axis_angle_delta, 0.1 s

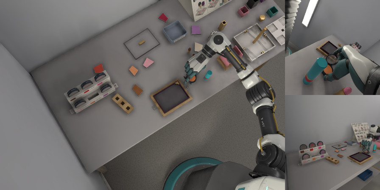R 441 -463 34, 8 40 -91, 32 86 40, 57, tips 15 -3 124, 15 95 126, 6 43 74, -10 40 66, -21 39 59. Base. Camera 453 131 1485, 11 -26 -96, -89 -45 3

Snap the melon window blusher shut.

position: -0.1 -0.1 -0.3; rotation: 0.97 -0.12 -0.20 0.3; gripper: 4.5; thumb: 0.0 1.1 0.1; index: 0.0 -0.9 0.1; middle: 0.0 0.0 -0.3; ring: 0.0 0.0 -0.3; little: 0.0 0.0 -0.3
